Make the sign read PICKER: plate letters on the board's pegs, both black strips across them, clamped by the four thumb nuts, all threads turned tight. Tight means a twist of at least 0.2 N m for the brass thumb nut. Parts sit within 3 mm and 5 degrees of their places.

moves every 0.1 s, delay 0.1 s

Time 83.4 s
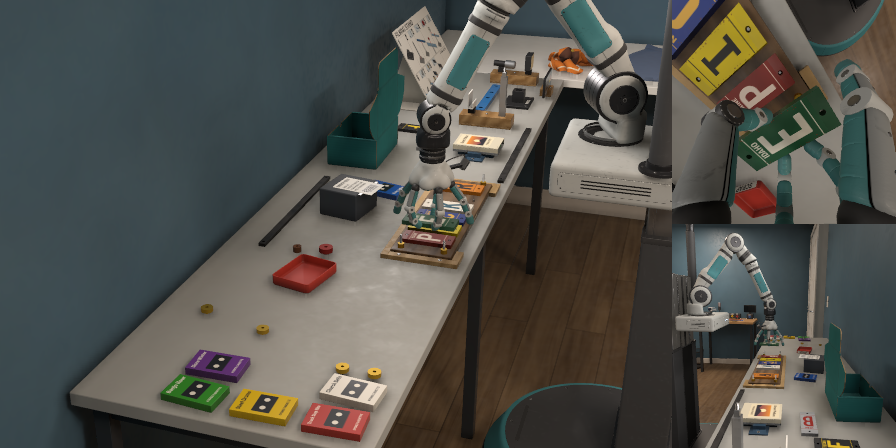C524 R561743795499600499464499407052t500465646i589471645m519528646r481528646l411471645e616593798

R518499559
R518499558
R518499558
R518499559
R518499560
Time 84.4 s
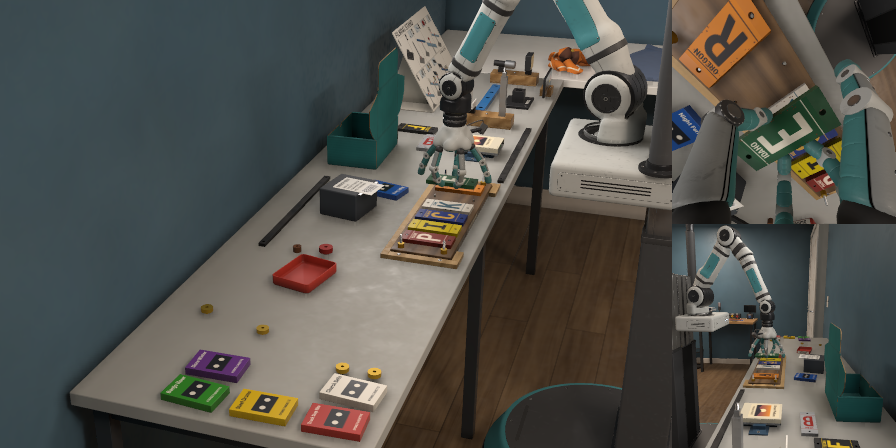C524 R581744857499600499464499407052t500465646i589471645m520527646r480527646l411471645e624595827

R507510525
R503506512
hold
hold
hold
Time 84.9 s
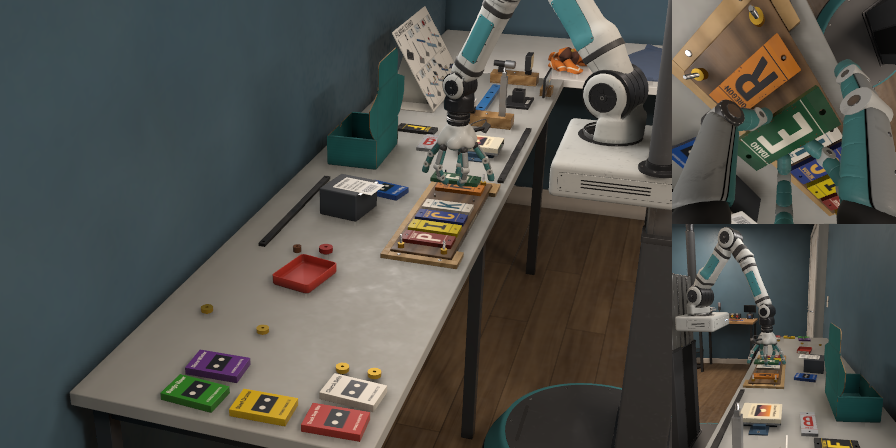C524 R584748866499600500464500407052t500465646i589471645m520527646r480527646l411471645e623598831

R501507500
R500515500
R499520500
R499521500501500500500m500486496r500486496
R501516499
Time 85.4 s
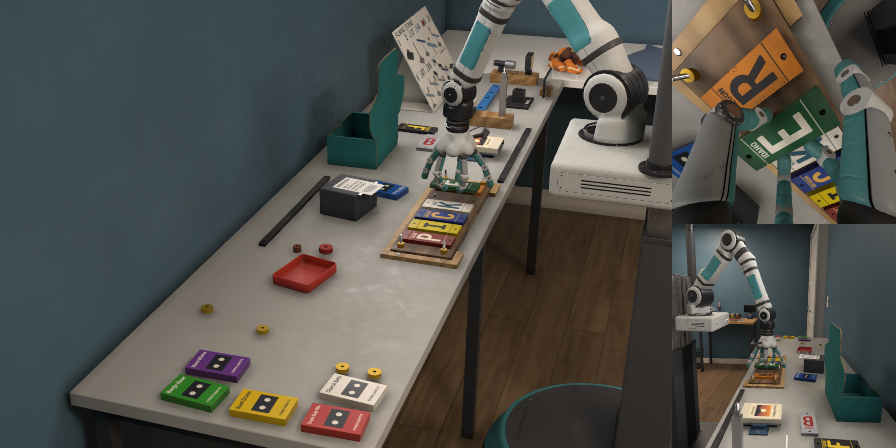C524 R583755866500600500464500407052t500465646i589471645m520527646r480527646l411471645e619603835

R501511499500500500500
R501508500
R501507500
R501504500
hold
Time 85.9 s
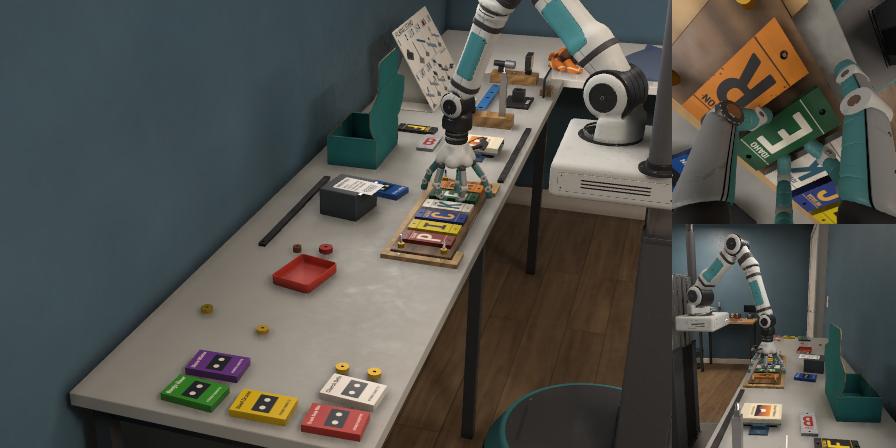C524 R583761866500600500465500406052t500465646i589471645m520527646r480527646l411471645e616606837

hold
Rt500509497m499493498r501493498
Rt500501500m500499500r501500500
R501499500t500499500m500501500r500501500
Rm501501500r499501500
Rt500499500
Rt500499500m502501500r498501500
Rt500498500m502502500r497502500
Rm503502500
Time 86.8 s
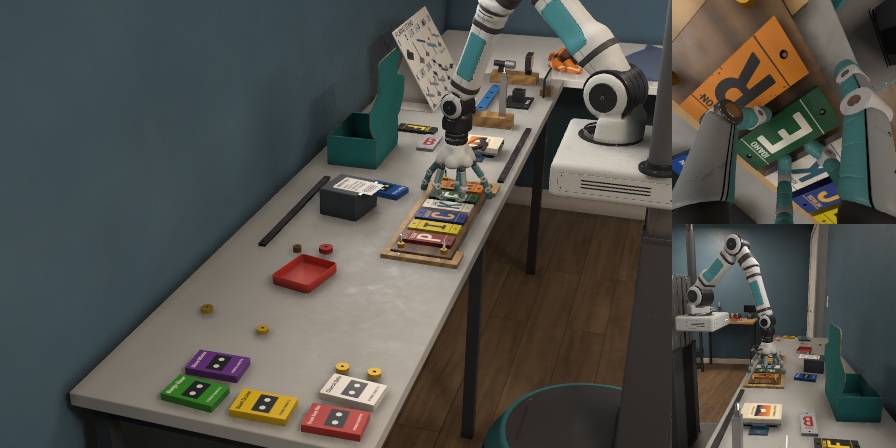C524 R583761866500600500465500406054t500463647i589471645m520528646r480528646l411471645e616606837

hold
Rt500497500m503503501r497502501
Rm504503501r497503501
Rr496503501
R501497500t500497500
R501492500m504503501
R501484500
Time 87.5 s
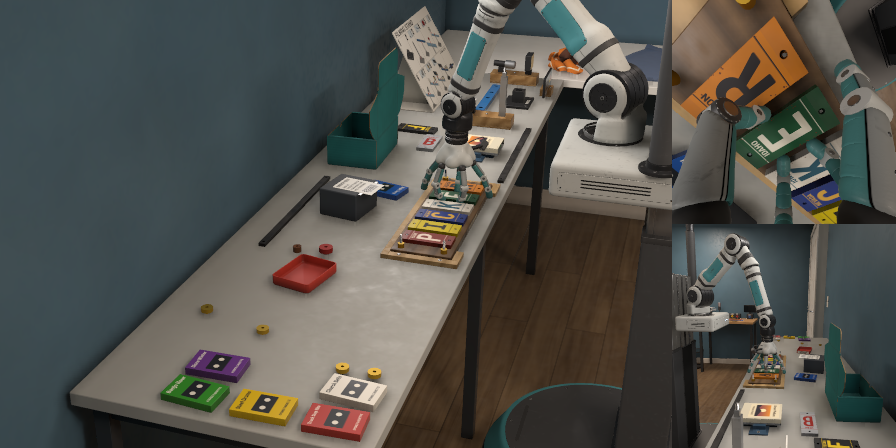C524 R583759866500600500465500406062t500461646i589471645m524530646r477531646l411471645e617605837

R501475501t500500501i506498497m499500500r501500500l494498497
R503469504t500501500i513496492l486495492
R506466509t500502500i515495491l484495491
R509471512t500501500i515495490m499500500l485495490
R509483514i513496491l489497491
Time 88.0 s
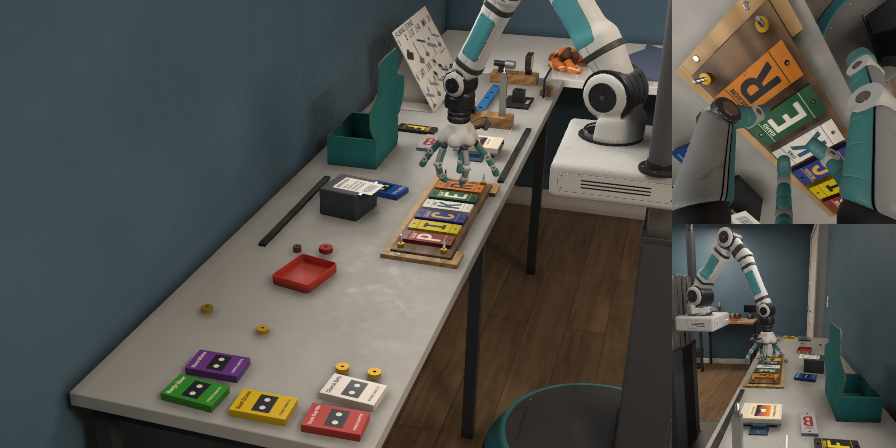C524 R586744869500600501465500406061t500461646i603466637m523531646r477531646l395466636e626596831

R507493511i509497493l494498495
R504498505l496499496
R502499501
R501499500i501500499l496499496
Ri501500499l498499498
Rt500498501m502502501r498502501
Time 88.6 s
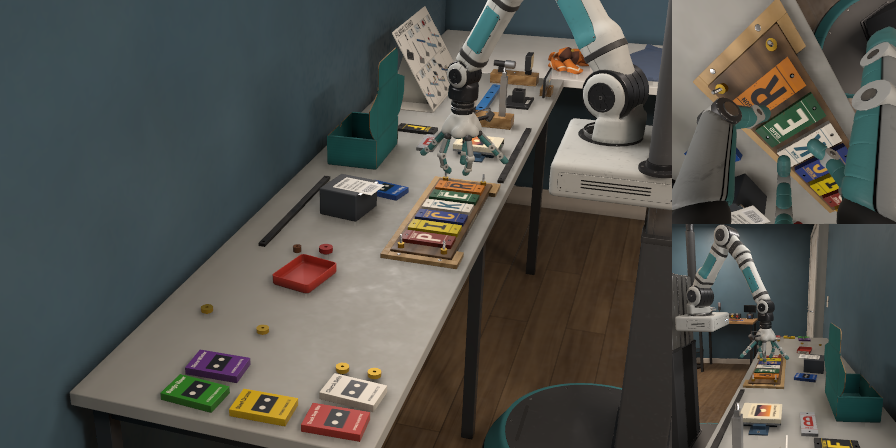C524 R587742872500600500465500406061t500461647i612464630m523531646r477531646l391464633e628595832

Rt500485504m509512504r491512504
Rt500468504m519527504r480527504l496499496
Rt500460501m523532501r477532501
Rt500467497m522530497r478530497
Rt500480496m514519495r486519495l497499498
Rt500488497r493510497
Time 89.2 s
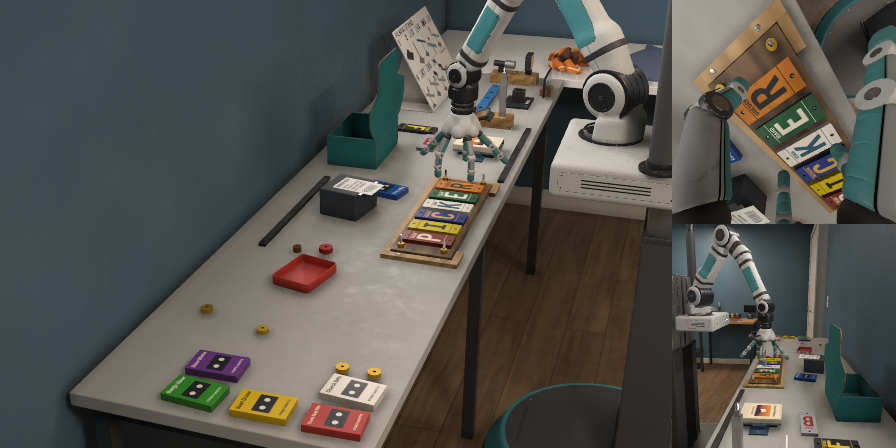C524 R587742872500600500465500406149t500417649i613463629m549567649r451567649l390464632e628595832

Rt500493498l497499497
hold
Rt500507500m499498500r501499500
R502499503500501500500t500512500m496495500r504495500
R502500506500503500500t500513500m495493500r505493500
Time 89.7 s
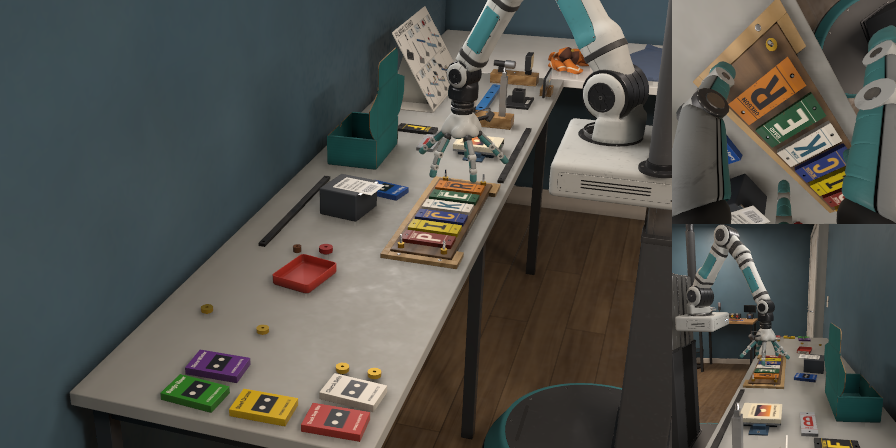C524 R587742873500600500464500407158t500413647i613463629m552571647r448572647l387463629e628595832

R503500508500504500500t500510500m494492500r506492500
R503500509500505500500t500507500m494492500r506492499
R504500511500507500500t500505500m494491500r506492500
R504500513500509500500t500504500m493491500r506492500
R504500515500510500500t500505500m493491500r506492500
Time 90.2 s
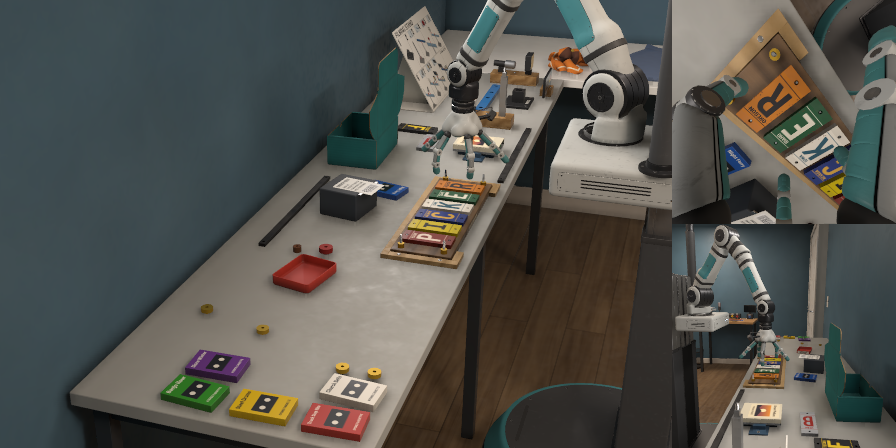C524 R589743878500600500455500411129t500427647i613463629m543558647r457559647l387463629e628597835

R505501517500511500500t500506500m493491500r506491500
R506501519500512500500t500507500m493490500r506491500
R506500519500513500500t500507500m493490500r507491500
R505500520500514500500t500507500m493490500r507491500
R505501520500514500500t500508500m493490500r507491500
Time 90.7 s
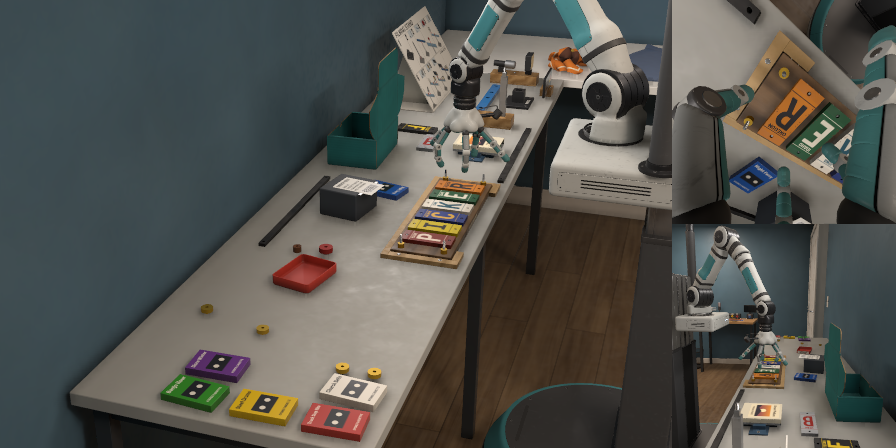C524 R591743888500600500436500423101t500437647i613463629m532544647r466546647l387463629e629600840

R506501521500513500500t500508500m493490497r507491500
R507501520501513500500t500508500m493490493r507490496
R509501519501514500500t500509500m493491490r507490492
R509501519500513500500t500510500m494492489r507491489
R510501518500513500500t500511496m494492492r506492489
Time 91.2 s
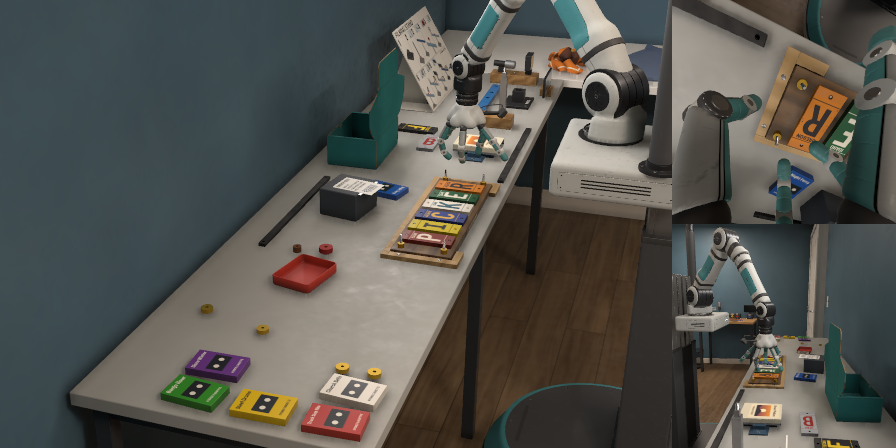C524 R595744899500600500418500443067t500450647i613463629m521529639r477531642l387463629e631603846

R511501518501514500500t500511492m494492496r506492493
R513501517501514500500t500511489m495493499r506491497
R514501516500513500500t500511489r505493499
R515501515500513500500t500510493
R515500515500513500500t500509497
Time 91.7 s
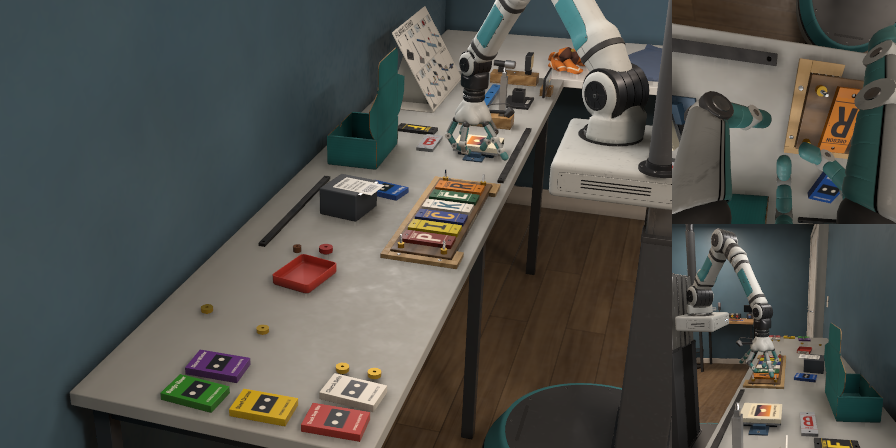C524 R602745909500600499406500465038t500468634i613463629m514520633r486520633l387463629e634606851

R516500513500514500500t500507499
R517501512501514500500t500495502m499499499r501499499
R518501511501513500500t500498500i497501503m497496498r502497498l503501503
R519501510500513500500t500503500i500499500m500499500r499500500l500500499
R519501510500514500500i500500499r499501501l500500499
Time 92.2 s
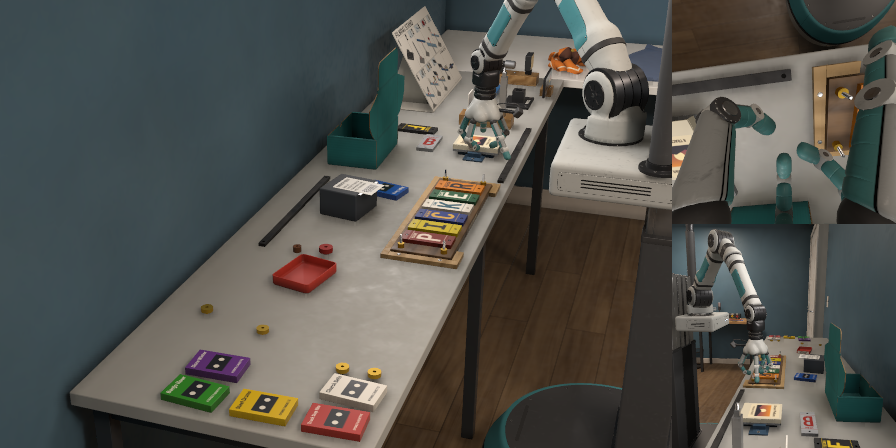C524 R611746916500600500400500491032t500471634i612464630m512517632r488517632l388464630e638607855

R519500510500514500500t500505499m501502501l499500499
R519500509500513500500i501500499
R519500509500512500500i504499496
R517500508501512499500i504499496
R515500507501511499500
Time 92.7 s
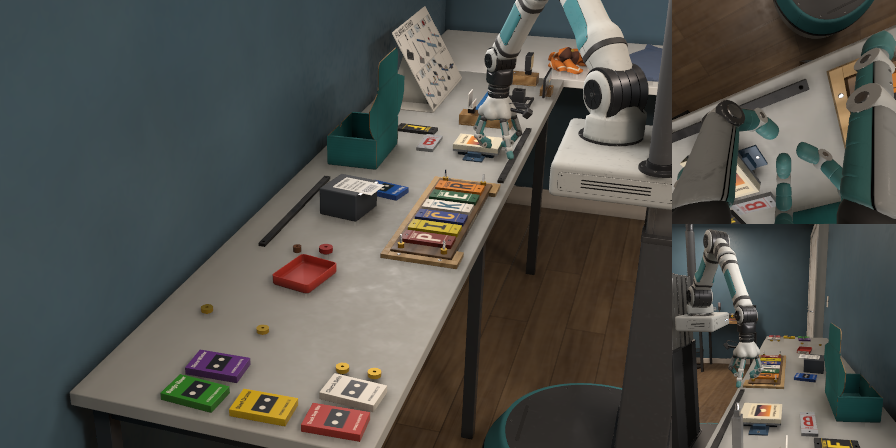C524 R621747921500600499401500516030t500477633i611464631m513519633r486518633l387464629e643608858

R513501506500510500500i503499497
R512500506500508500500i502499498
R510500504500507500500
R509500503500506500500i503499497
R507499503500504500500i502499498
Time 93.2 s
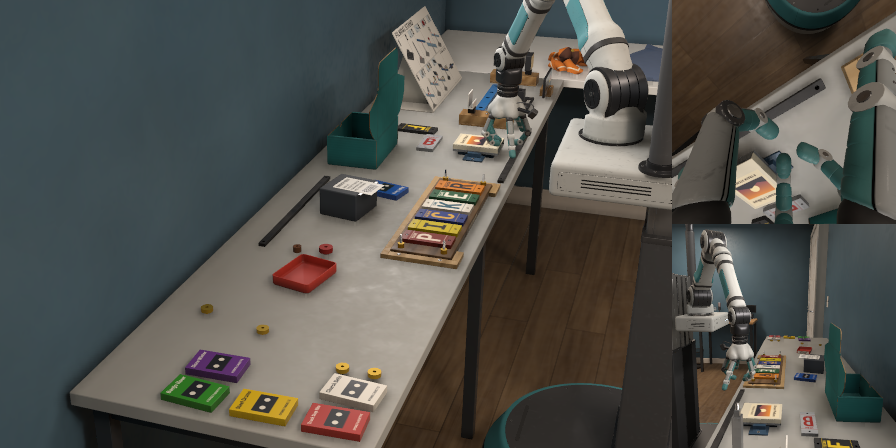C524 R627748925500600499405500532030t500477633i611464631m513519633r486518633l388464629e646609860

R505499502501503500500
hold
hold
hold
hold
hold
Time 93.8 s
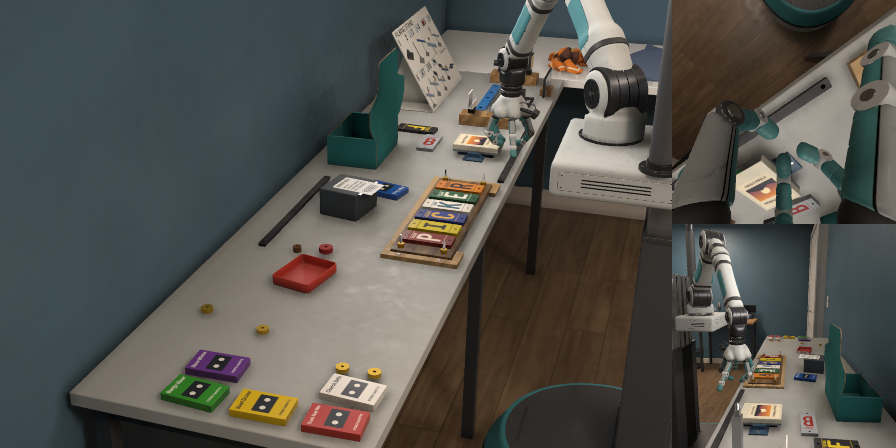C524 R629748926500600500407500536030t500477633i613463629m513519633r486518633l388464629e646609860

R500498498
hold
hold
R500501498
R498507491
R495516482
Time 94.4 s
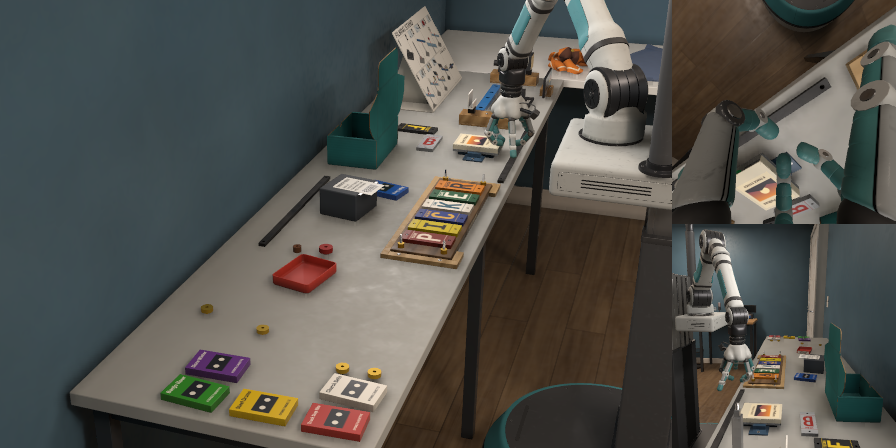C524 R628749924500600500407500536030t500477633i613463629m513519633r486518633l388464629e646609860

R490527472
R488534466
R490534471
R493529480t500502500m499498500r501499500
R497521489499500501500t500505500m497496500r503496500
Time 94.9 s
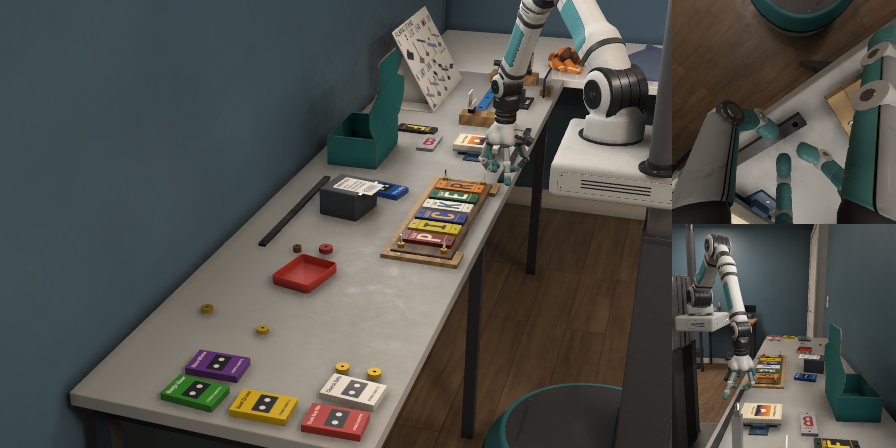C524 R623766910501600500407500536029t500478632i613463629m513518633r486518633l388464629e639615862

R500513496m497496500
R501506499t500505500m497496500r503496500
Rt500505500m497496500r503496500
Rt500499500m497496500r503496500
Rt500502498i499501501m499497498r502498498l501500501
Rt500506495i496502503m497495495r503495495l506502505
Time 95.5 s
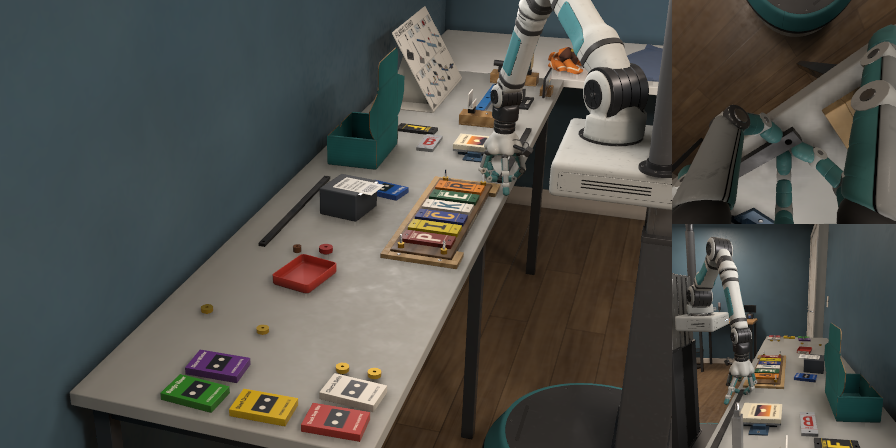C524 R622769909500600500407500536017t500482633i613463629m509513633r491513633l388464629e639617864

Rt500510493i493502506m496494494r504494494
Ri493502506l506502505
Ri495502504m497493495r503493495l506502505
Rt500509494i495502504l506502505
Ri495502504m498492495l506502505
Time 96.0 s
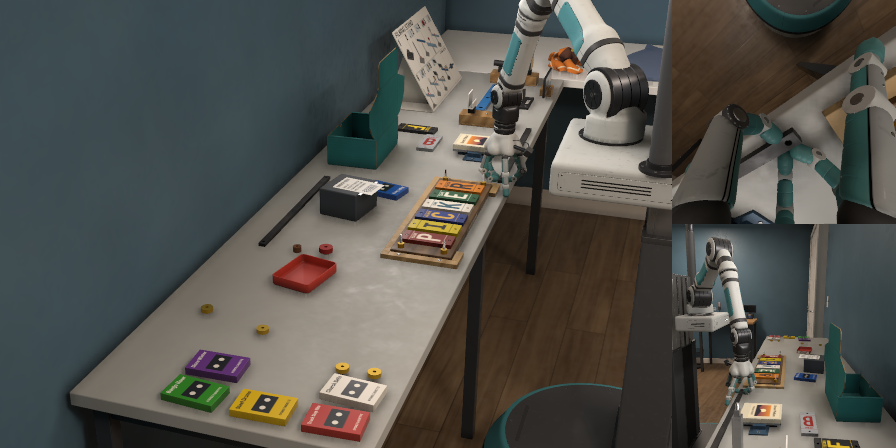C524 R622769909500600499407500536016t500483631i605465636m508514632r492514631l394466635e639617864

R500499500l506502504
R501490502501500500500i495502504r502492495l506503504
R502481507r501492495l506503504
R506484517m499492495l506503504
R511492526m499491495l507502504
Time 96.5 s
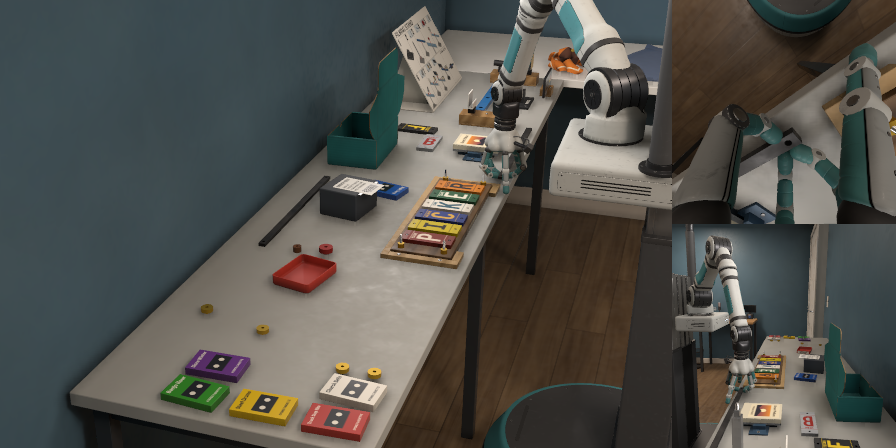C524 R623765912500600500407500536016t500483632i601467639m508514632r492514632l401468640e641615863

R513497531
R513498533501500499500r501491495l505502502
R512499532l504501502
R511501529t500507495m499494496r501494496l502501501
R508510519t500502499m500498499r500498499l499500500
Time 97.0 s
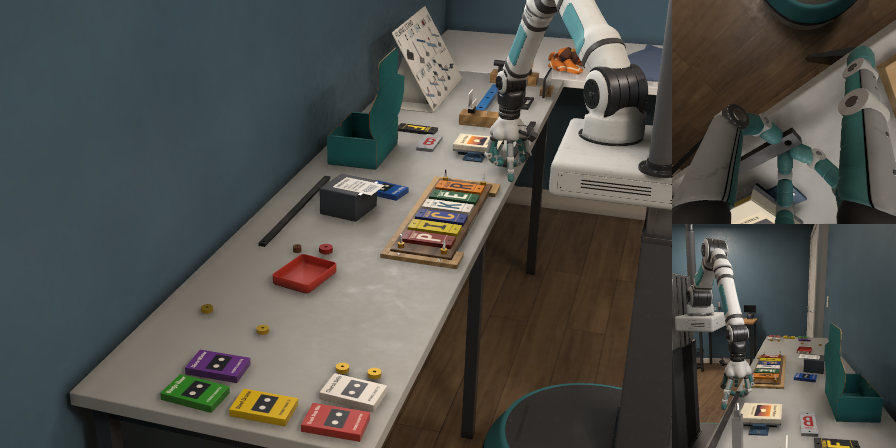C524 R630764929500600500407500536016t500483632i600467640m508513632r492513632l409470644e645621869

R504516509t500499500m500501500r500501500l498499499
R501511502m501501500r499501500l498499499
R500504499t500499500
R499501499t500499500m501501500r499501500
Rt500497500m502503500r498503500
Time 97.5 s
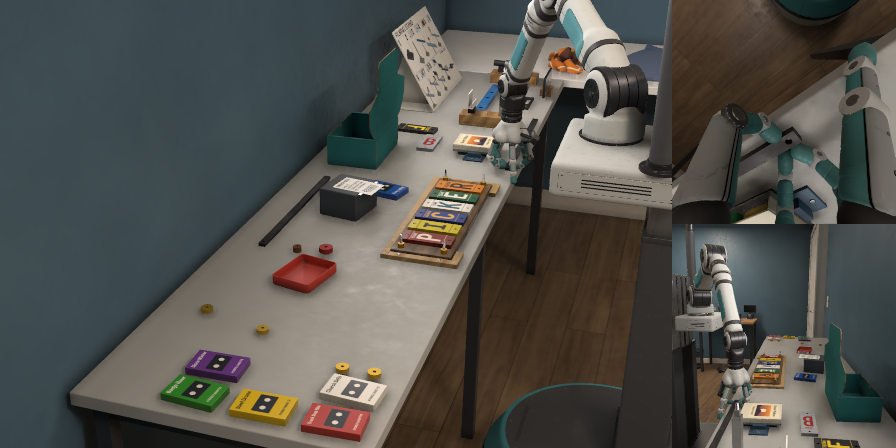C524 R632769933501600500407501536019t500482632i601465639m508515632r491515632l407467643e645626872

Rt500496500m503503500r497503500l500504501
Ri498503502
Rt500499500l501505501
R499499499
Ri498504502l501505501
R499498499l501505501
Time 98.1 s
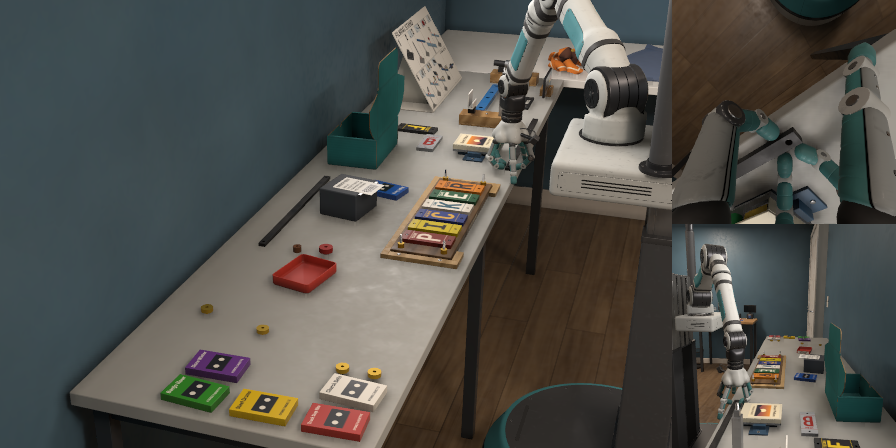C524 R632769933501600500407501536027t500478632i601466639m511518632r488518632l407468643e645626872

R499494499l501506502
R498488499500500501500i497504502
R498478500i497504503
R500470500i500500501
R502464500i507496495m501501500r499501500l492496495
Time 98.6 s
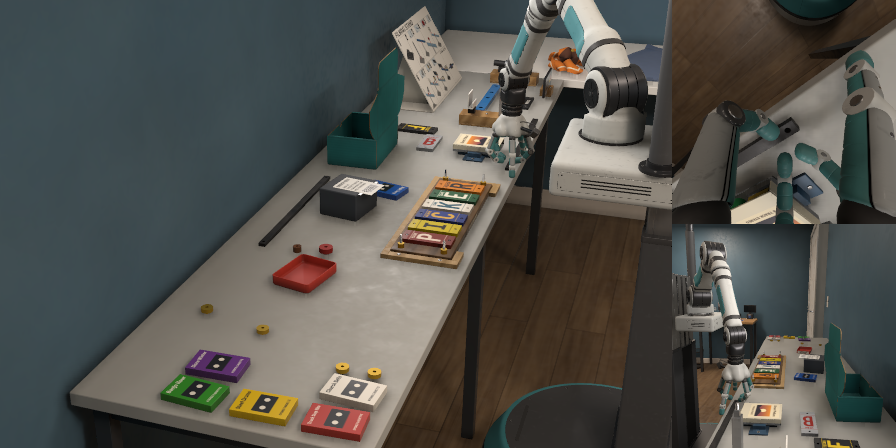C524 R631761933500600500407500536027t500478632i599470641m511518632r488518632l407473644e646620869

R502462503t500499500i510495492l489493493
R503471507m502501500l489493492
R504482508i504498496m502500501r499500501l491495493
R503492505i504498496
R501497501i505498495l494498495
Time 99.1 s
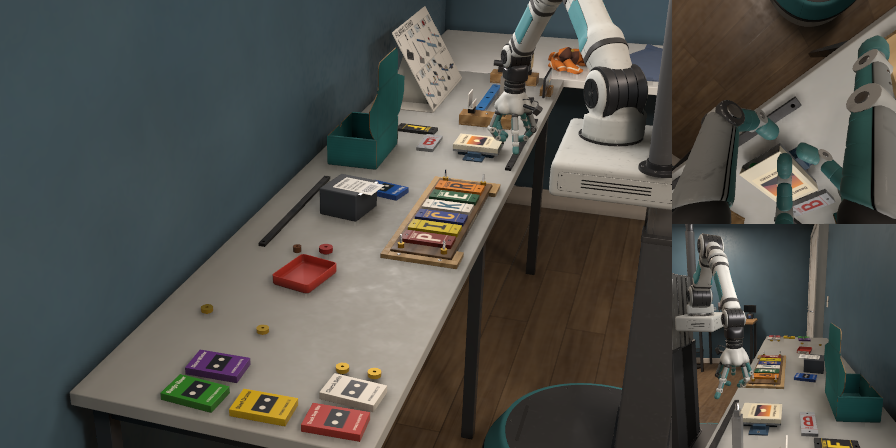C524 R633748936500600500407500536030t500477632i607465634m514518633r487519633l395466636e648614865

hold
R500499499l496499496
B500499500
Ri501500499l496499496 B500491500
Rl496499497 B501478500
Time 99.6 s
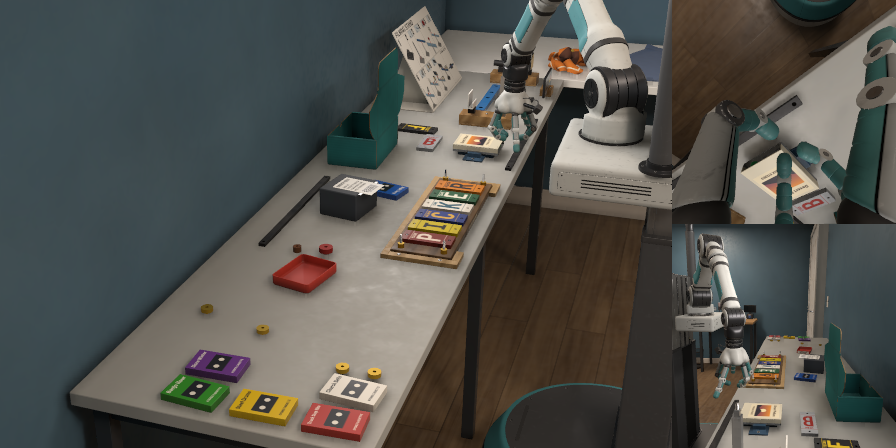C524 R633748937500600500407500536030t500477632i612463629m514518633r487519633l393465634e649614866

B501468500
B501468500
Rl497499497 B501479500
hold
hold
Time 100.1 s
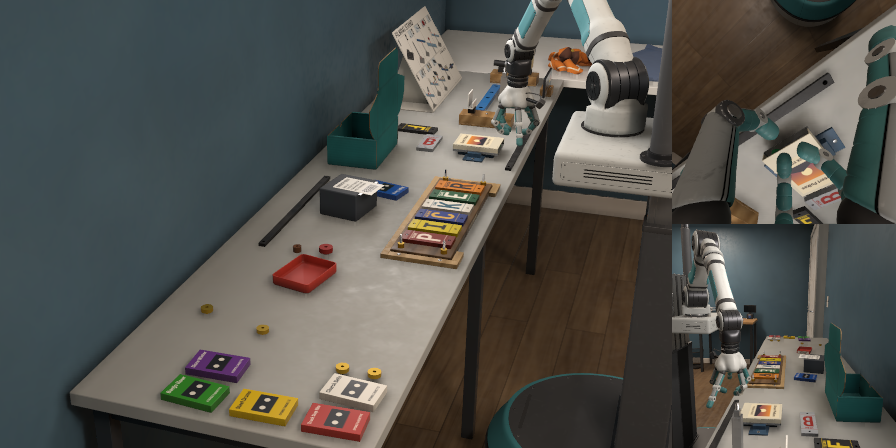C524 R638749951500600500407500536030t500477632i613463629m514518633r487519633l388464630e653614878

hold
hold
R502501502500500501500
hold
hold
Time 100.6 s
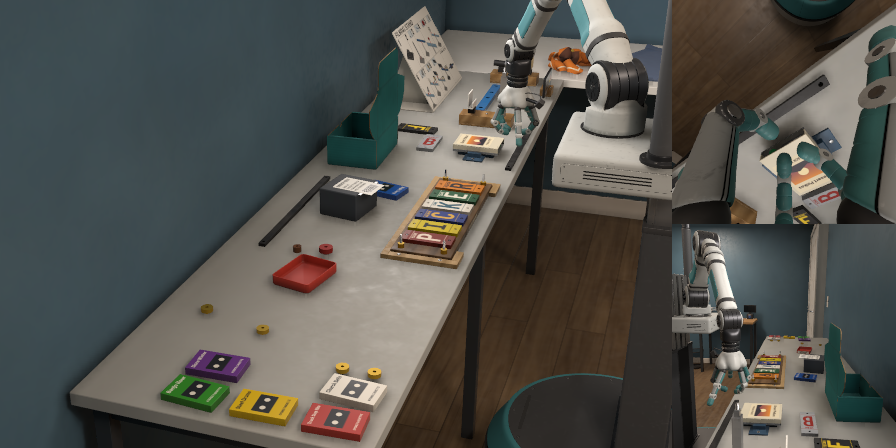C524 R637748949499600500407499536030t500477632i613463629m514518633r487519633l387464629e653614877

hold
R504501507
R508503518
R513506530500501500500
R517508540
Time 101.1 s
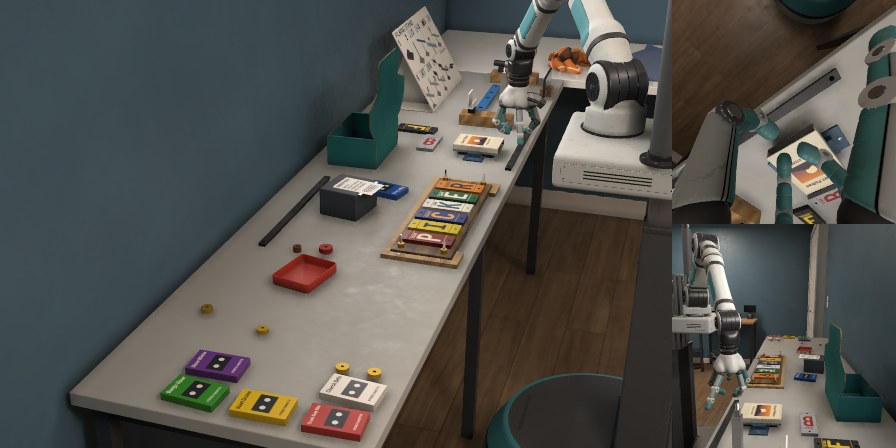C524 R640750957499600500407499536030t500477632i613463629m514518633r487519633l387464629e654620882

R519511546500500499500
R520514547
R518521543
R515527535
R509528520
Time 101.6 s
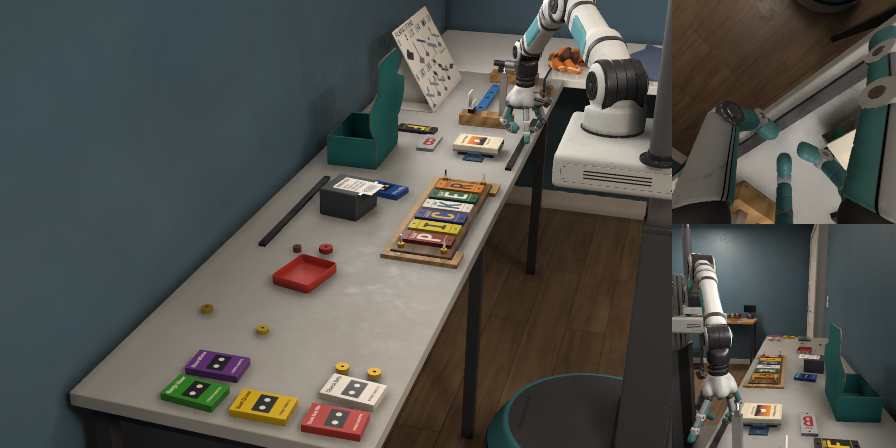C524 R650760981500600499407500536030t500477632i613463629m514518633r487519633l387464629e659645894

R504525507t500501501m499499500r501498500
R501518501t500504501m497496500r503496500
R500511499t500505500r503496500
R500504499t500505500m497496500r503496500
R500501499t500505500m497496500r499500500
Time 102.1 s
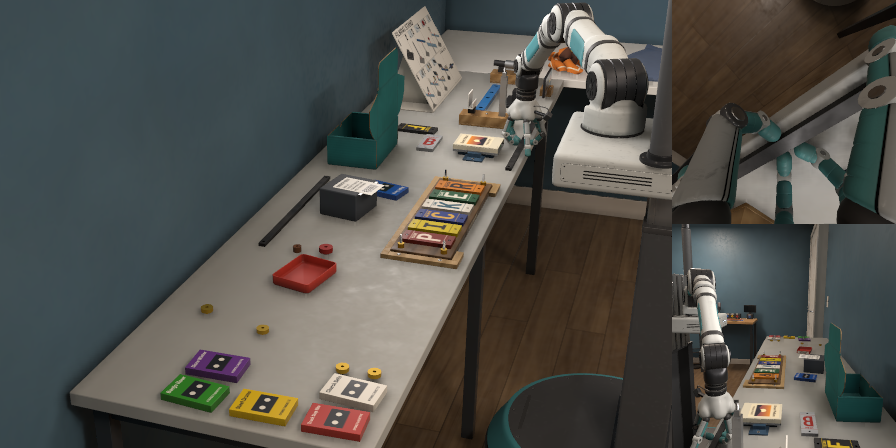C524 R651769983500600500407500536020t500482633i613463629m511515633r490515633l387464629e659653896

Rt500502500m497496500
Rt500501499i500500501m499499499r501498499
Rt500505496i497501503m497496496r504494497l504501504
Rt500509493i494502505m495493494r506492494l506502505
Rt500510493i494502505m495492494r505492494l506502505
Ri494502505l506502505
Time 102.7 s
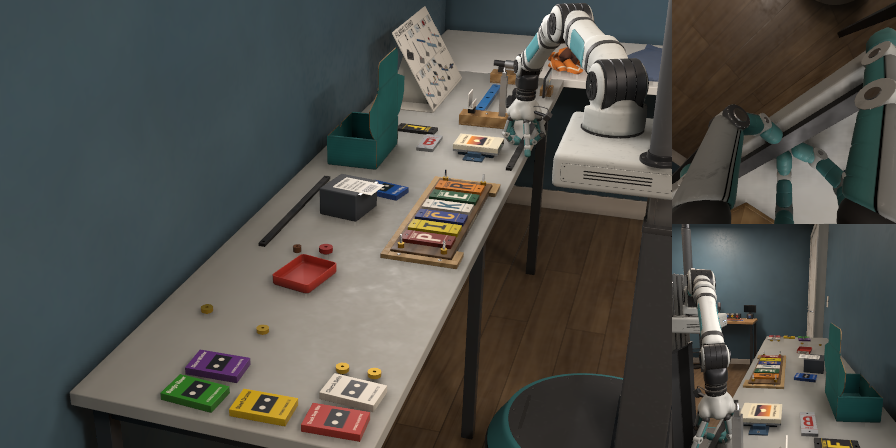C524 R651769983500600500407500536017t500483632i609464632m509514632r491514632l392465633e659654896

Ri494502505m497492495l506502505
Ri494502505l506502505
Ri494502504m498492495l506502504
Ri494502504r502492495l505501503
R500499498i494502504
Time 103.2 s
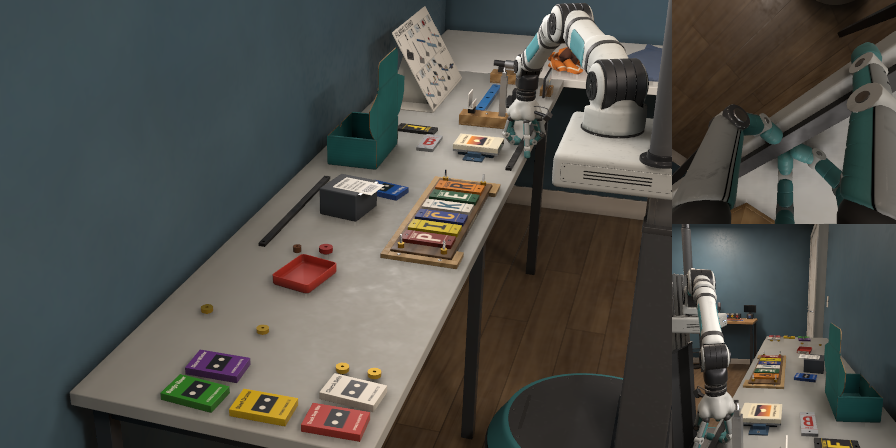C524 R651769983500600500407500536016t500484632i601467639m508514632r492514632l400468640e659654896

R500492498i494503504m499491495r502491495l504501503
R500481498i494503504r501491495l505502503
R500465496i495502503l503501502
R500455488i496501502l499500499
R500457474m500491494l500500499
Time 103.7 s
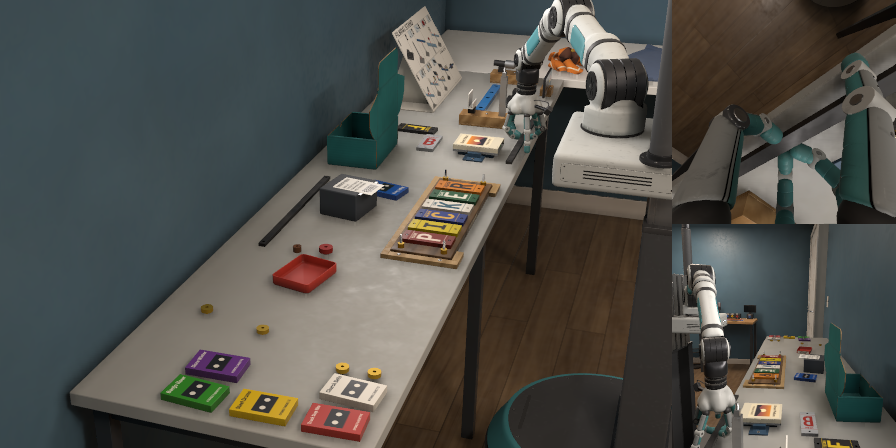C524 R651760982500600500407500536016t500484632i594470643m508514632r492514632l406469643e659642893

R501466460
R501478448i498501501m500490494r500490494l503501501
R500489440i498501501l505502502
R500497435
R500499434
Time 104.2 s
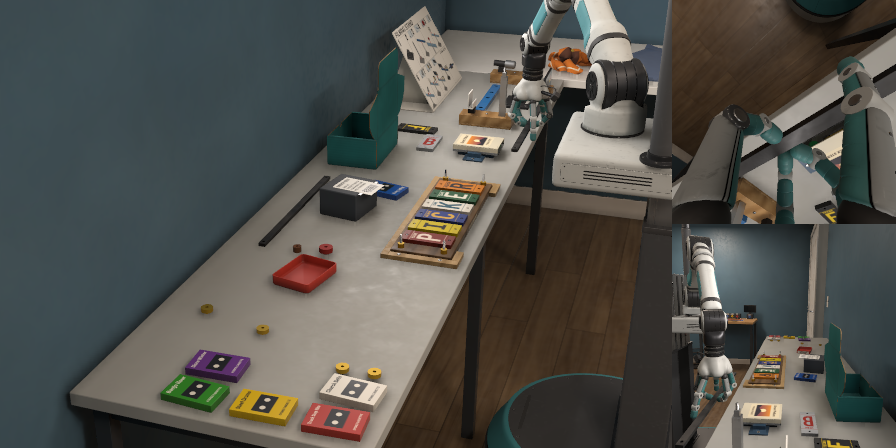C524 R651747956500600501407500536016t500483632i590471645m508514632r492514632l409470644e659614878

R500499434499499500500
R500499434i499500500m501490494l501500501
R500499437
R500499441
R500499451m502490494r499490494
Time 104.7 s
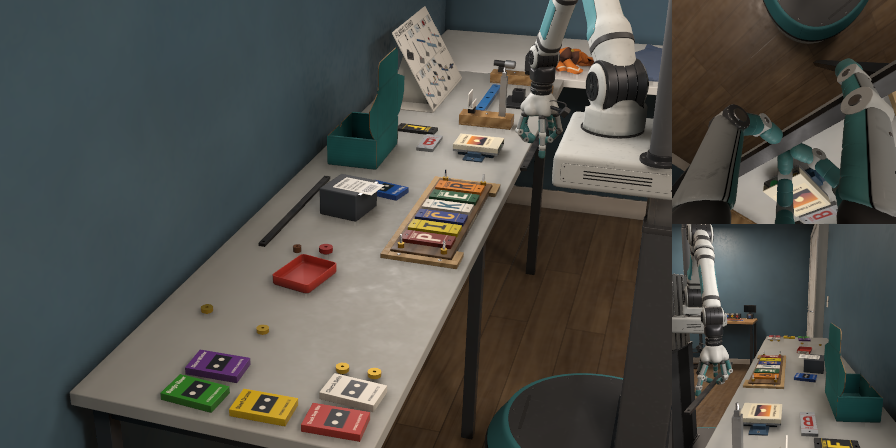C524 R650747921500600501407500536016t500483632i589471645m508513632r492514632l411471645e658599863

R501499465
R501499481
R500499493
hold
R500499500
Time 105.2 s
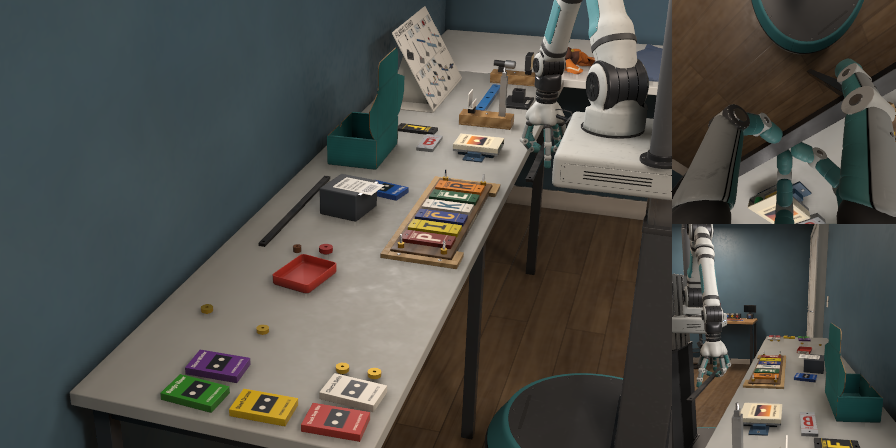C524 R650747908500600500407500536017t500483633i589471645m509513632r491513632l411471645e658596859

Rm501490495r499490495
hold
B500501500
B502506500
B506515500
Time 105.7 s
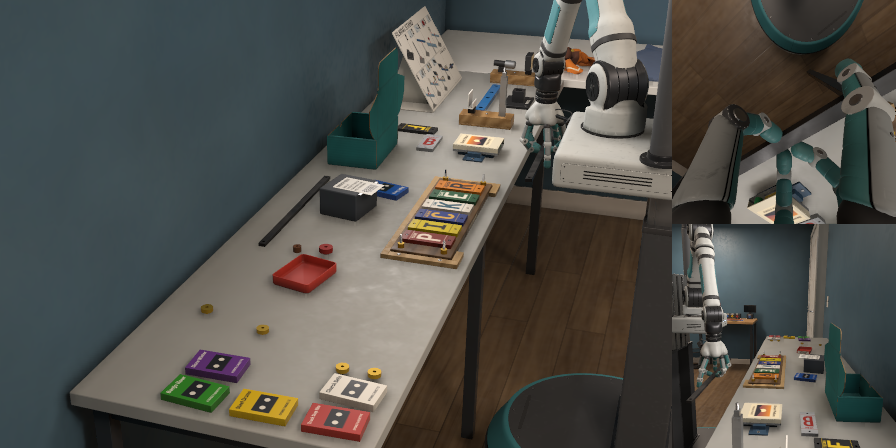C524 R650747908500600500407500536017t500483633i589471645m510513632r491513632l411471645e658596858

B510525500
B514534500
B517542500
B519549500
Rt500511492m502490495r498491495 B521554500
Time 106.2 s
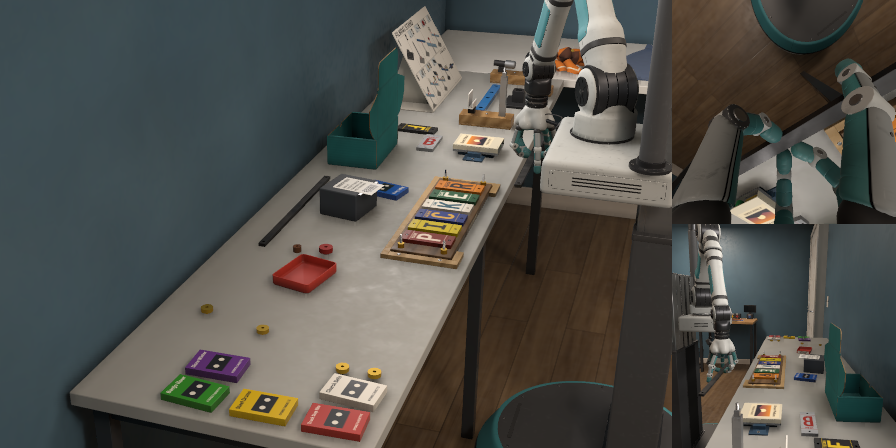C524 R637747894500600500407500536017t500483633i589471645m510513632r491513632l411471645e643596842

B523558499
B525561499
B525562500
B524562500
B524561500
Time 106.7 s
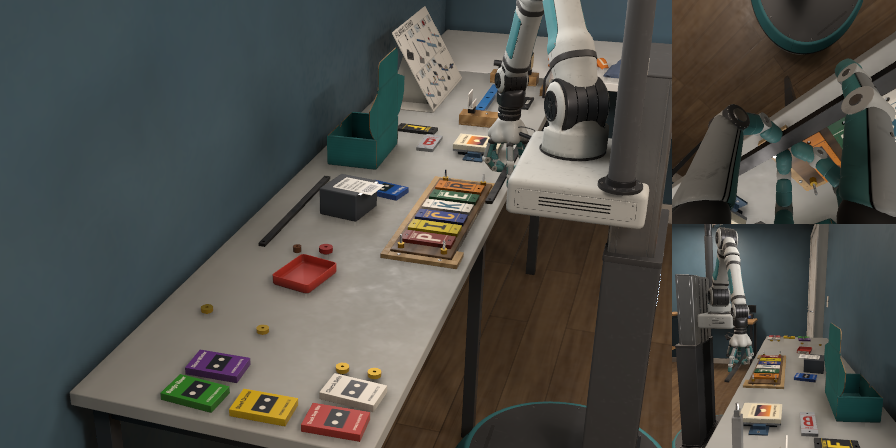C524 R613747868500600500407500536017t500483633i589471645m510513632r491513632l411471645e620596816

B523558500
B521553500
B518547500
B516540500
B513532500
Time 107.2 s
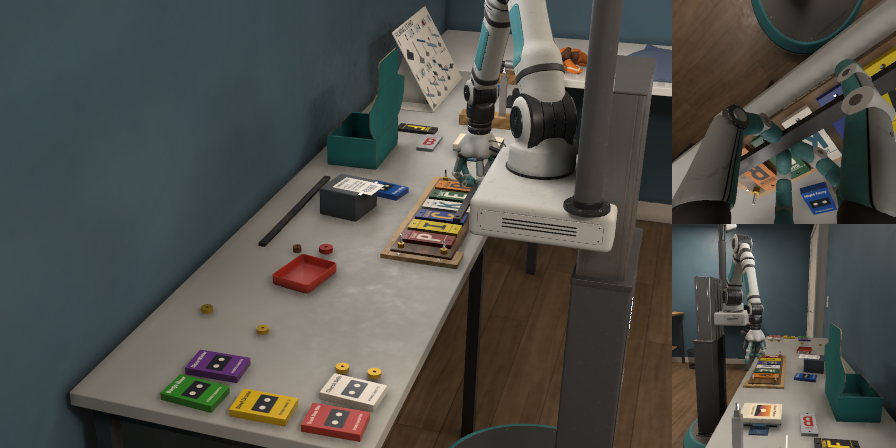C524 R591747843500600500407500536017t500483633i589471645m510513632r491513632l411471645e599596794

B509523500
B505514500
hold
hold
hold
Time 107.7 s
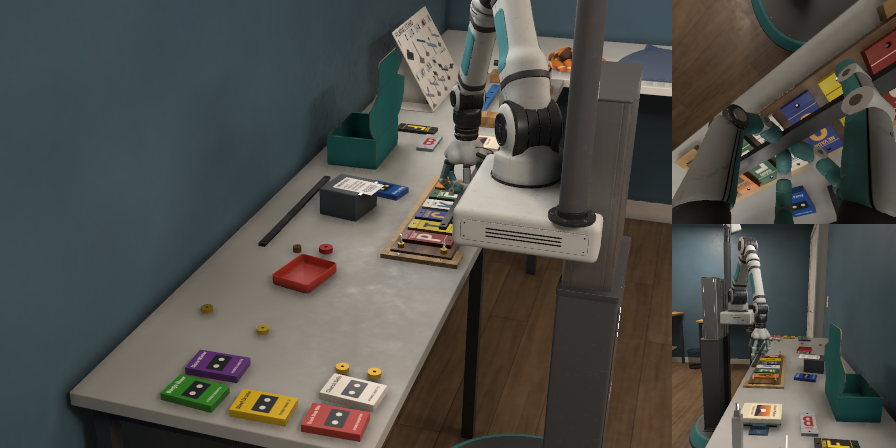C524 R586747838500600500407500536017t500483633i589471645m510513632r491513632l411471645e595596788

hold
hold
R500500499
R500508500
R501517501t500511491m502491496r497490496
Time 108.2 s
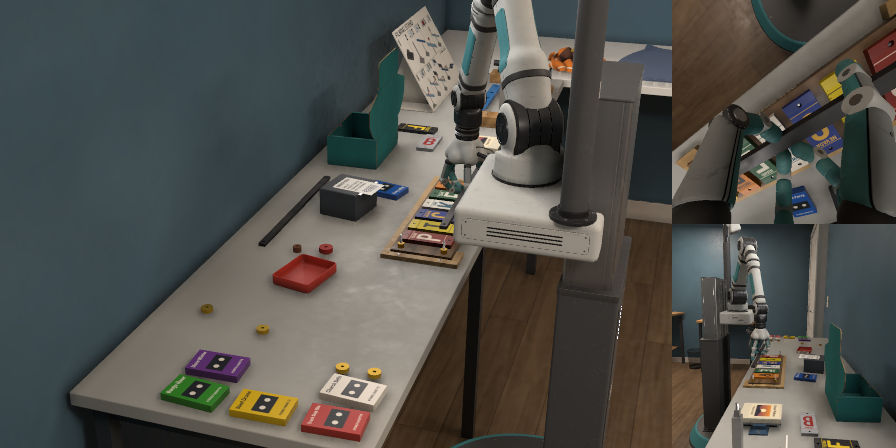C524 R586749838500600500407500536017t500483633i589471645m510513632r491513632l411471645e594597790

R501519501
R501517500
R500513499
R500509499
R500506499
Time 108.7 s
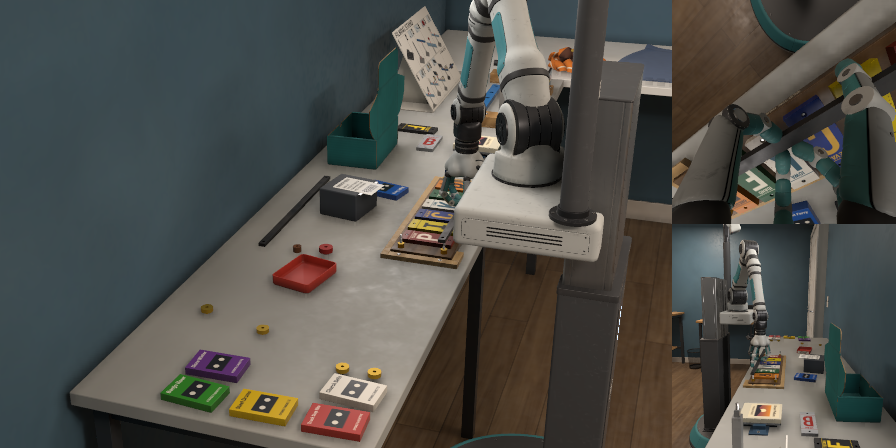C524 R586757839500600500407500536017t500484630i589471645m511512633r489512633l411471645e593602796

Rt500509495r500491494
hold
hold
R500504499500499500500
R501505500t500508497m500491496
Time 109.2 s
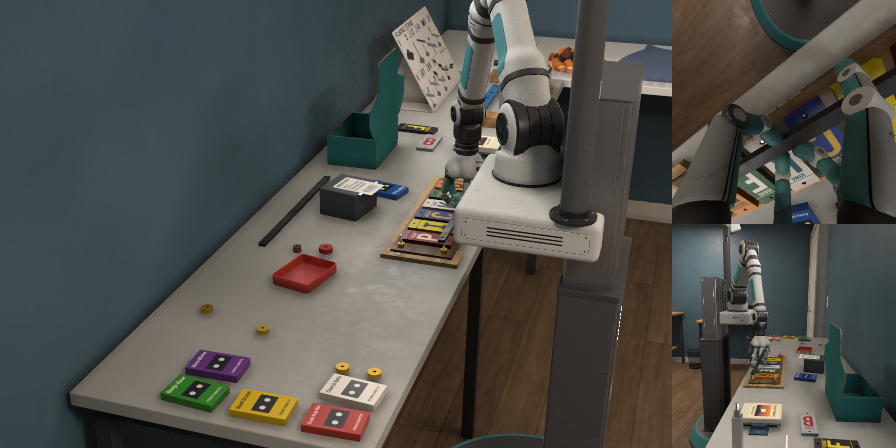C524 R586757839500600500407500536016t500484629i589471645m511512632r489512632l411471645e593602796

R501505501
hold
R500504500500501500500
Rm499491495r500492497
R500504499
